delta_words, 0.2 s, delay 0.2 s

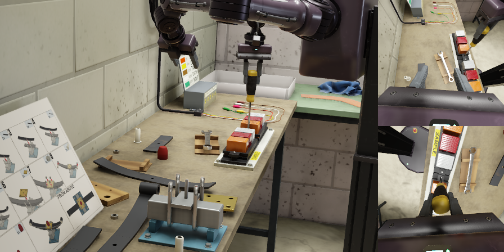R 228 377 2080, 0 100 1, -100 0 -5, 31. L 6 312 1971, 30 71 64, 91 1 -42, 58. Base. Camera 609, 1 25 97, 100 -5 0

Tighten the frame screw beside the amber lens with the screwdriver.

R down 4 cw 4 close 6 L right 0 tipaway 0 B500500500
